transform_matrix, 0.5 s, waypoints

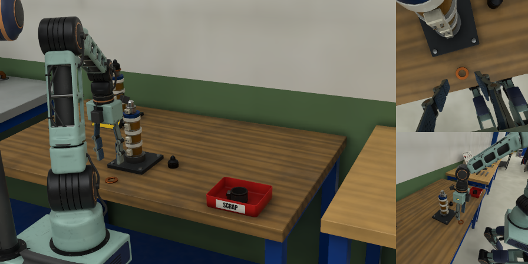R 411 165 88, 0 0 -100, -3 -100 0, 64. Base. Camera -905 -821 818, 82 42 -38, 44 -90 -4
matrix: 1.000 -0.026 0.003 0.411 -0.026 -1.000 0.000 0.165 0.003 0.000 -1.000 0.088; gripper: 0.064
base: 0.000 0.000 0.000

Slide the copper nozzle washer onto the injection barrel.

matrix: 1.000 -0.018 0.003 0.405 -0.018 -1.000 0.001 0.165 0.003 -0.001 -1.000 0.043
